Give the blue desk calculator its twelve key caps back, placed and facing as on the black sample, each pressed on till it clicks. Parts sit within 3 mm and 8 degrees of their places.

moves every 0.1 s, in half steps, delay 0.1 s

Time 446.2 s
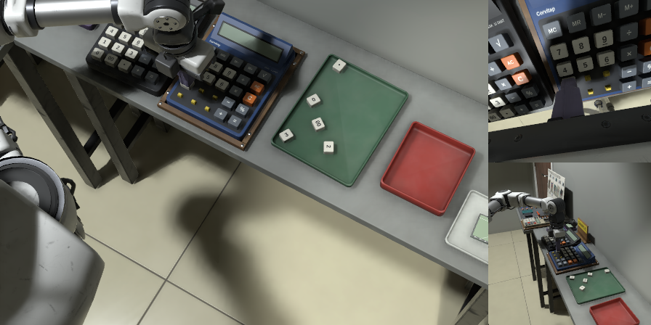C567 R454811424501600500584500445000e364760418

hold
R500522500
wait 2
R501498498499498502500
R507474495499498502524
R532456482500492500500
R562454468500484500500
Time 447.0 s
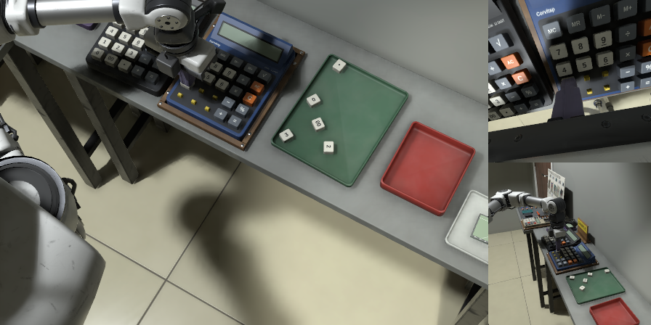C567 R456807424500600500585500447000e367757420

R589466456500478500500
R603478449500476500500
R607486445500474500500
R608494443500474500500
R607504445500474500500
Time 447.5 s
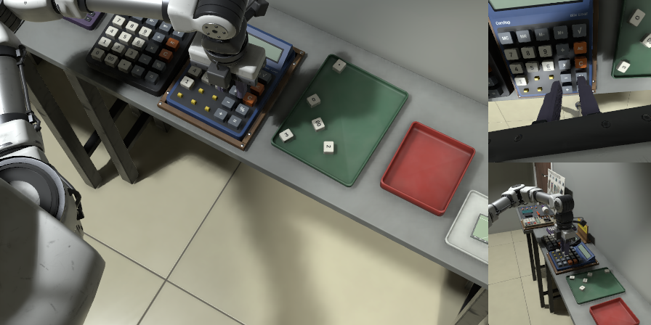C567 R480800411500600500594500466024e395749429

R607512445500474500500
R605520446500474500500
R601528448501474498500
R584538457501480498500
R562542468501484498500
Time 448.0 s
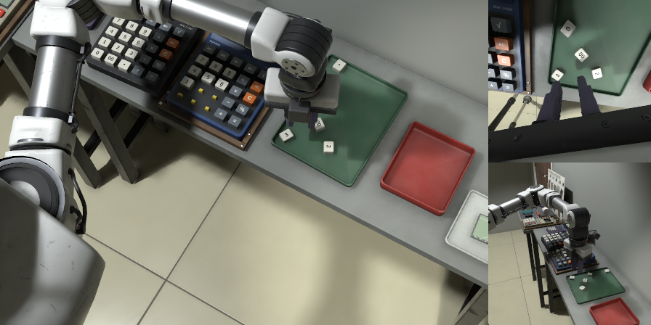C567 R508805396499600500599501489024e425748429

R537538483
R516528493498496499500
R504516498
hold
hold
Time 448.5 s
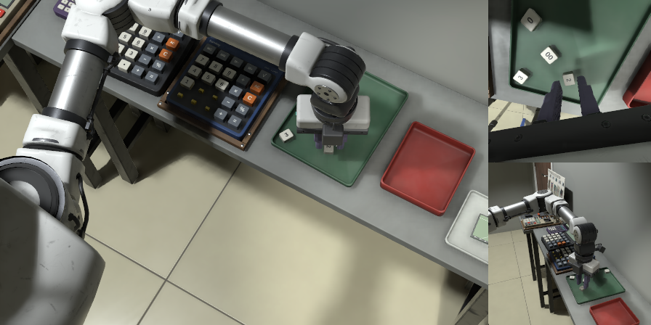C567 R514812393500600500600500495024e431751428

hold
R499508502
R499516504
R500518503
R500514500
R500508500
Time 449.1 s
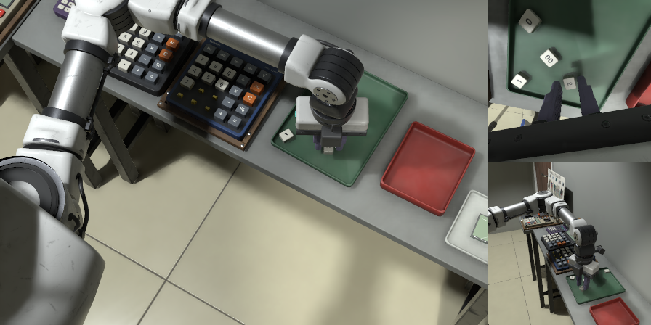C567 R514815393500600500600500494024e431753429

hold
hold
hold
R500500500500500500476
hold
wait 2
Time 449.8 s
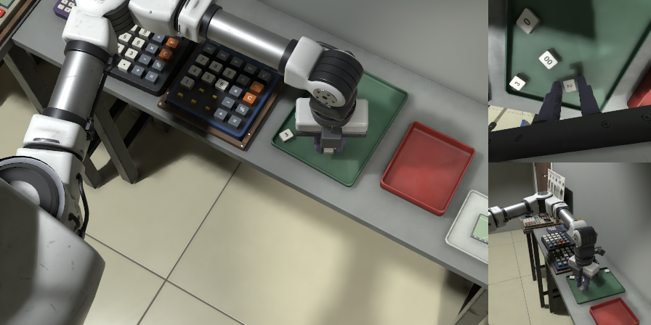C567 R514816393500600500600500494016e431753429

hold
hold
R500492500e500502500
R500480500e500498500
R491462505500494500500
R472446513502484501500
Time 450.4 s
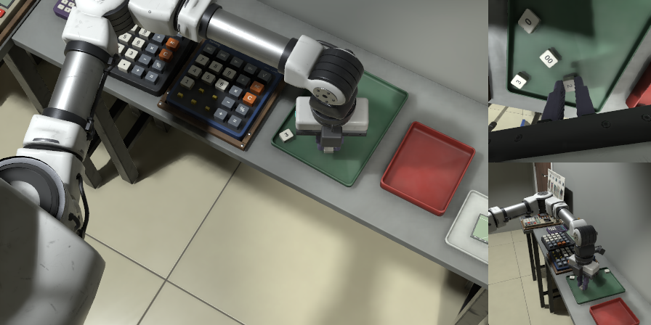C567 R514813393500600499600500495016e430752429

R449440525500472500500
R427444536500460500500
R412456545500450500500
R405466547500446500500
R401478549499444502500
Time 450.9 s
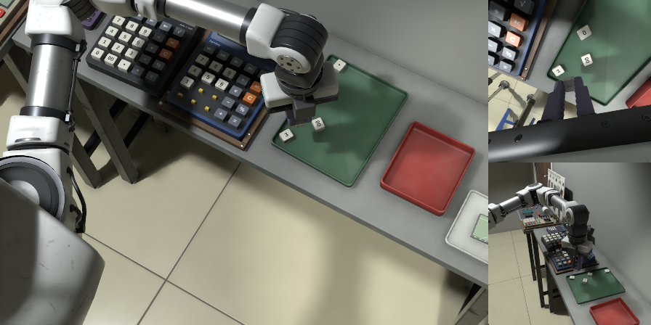C567 R497800402501600500596499528016e407744430

R401486549500444503500
R400494550500444503500
R399502549499444502500
R407508545500448500500
R423512538500456500500
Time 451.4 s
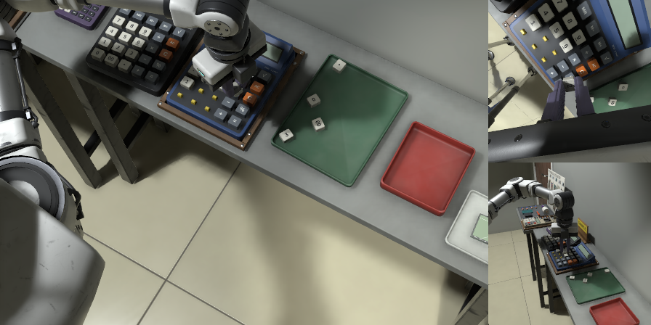C567 R470797415500600500569500572016e378742423

R445514527502470501500
R466516516500482503500
R484512507499490502500
R495506503500496500500
hold
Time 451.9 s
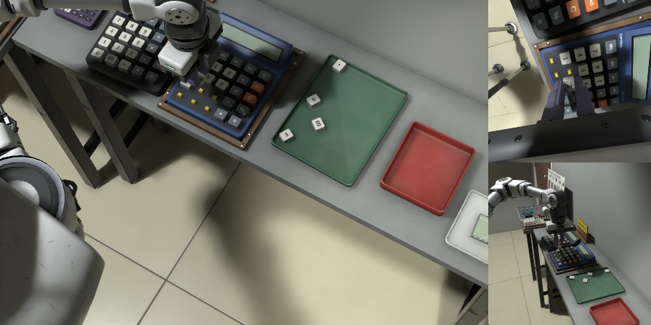C567 R460801421500600500553500585016e369743419

hold
hold
R500520500
R500538500500498500500
R500542500
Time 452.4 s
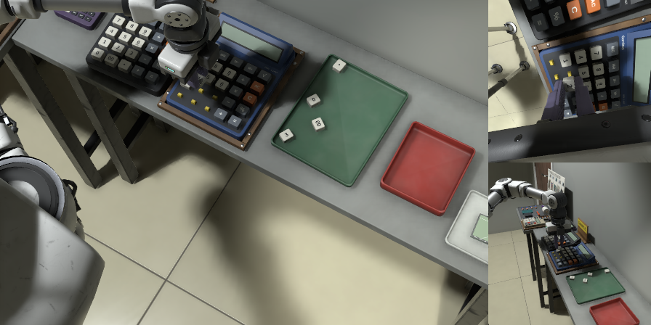C567 R460805421500600500552500585016e369745420

R501532498
R501522498
R500514500
hold
hold
